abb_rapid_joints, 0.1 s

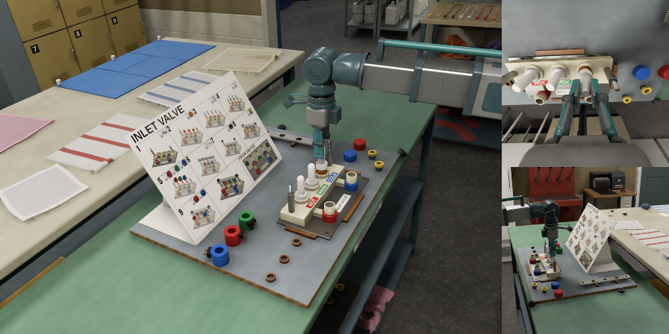R joints -5 93 86 86 0 -93 6, 679 54 126, 0 0 -100, -1 -100 0, 17. Torso joints 632. Camera 288 939 709, 48 -69 -54, -85 -52 -9
MoveAbsJ [-5.0,92.9,86.3,86.3,-0.1,-93.0,5.6], vmax, fine, tool0;
g_MoveTo 16.9;
Set_torso [631.6];

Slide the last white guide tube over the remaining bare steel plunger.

MoveAbsJ [-5.0,92.0,85.5,85.6,-0.1,-92.0,5.7], vmax, fine, tool0;
g_MoveTo 9.2;
